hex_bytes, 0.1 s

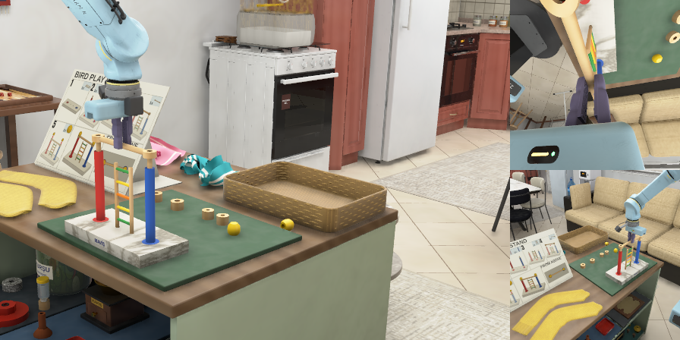R -248 328 1349, 0 100 0, 69 0 72, 10. Camera 1311, 1 27 96, 100 -3 0

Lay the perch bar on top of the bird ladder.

7FF803842800800800FFF
